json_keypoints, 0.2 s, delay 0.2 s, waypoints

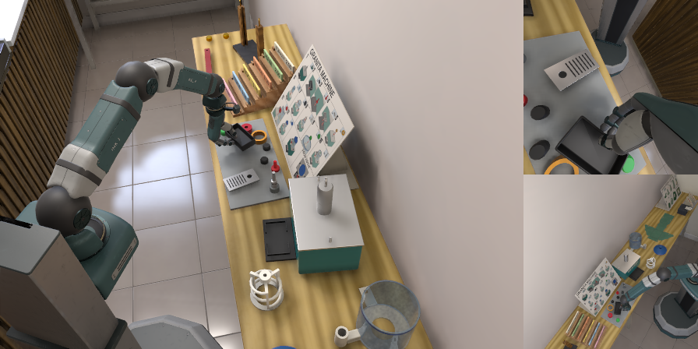R 672 -132 866, 47 -37 -80, -63 49 -60, 5, tips 15 35 125, 24 55 126, 6 56 125. Base. Camera -386 -654 1954, 63 25 -74, 31 -95 -6
{"arm": {"points": [615.7, -87.5, 961.6, 680.4, -138.2, 873.3, 664.4, -125.8, 858.1], "thumb": [15.3, 34.8, 124.6], "index": [24.0, 54.7, 125.8], "middle": [6.2, 55.5, 124.9]}, "base": [0.0, 0.0, 0.000]}

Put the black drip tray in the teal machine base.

{"arm": {"points": [558.1, -94.9, 986.7, 621.6, -145.9, 897.9, 607.5, -134.6, 884.1], "thumb": [14.9, 36.5, 123.4], "index": [23.7, 53.5, 125.0], "middle": [6.1, 54.8, 124.7]}}
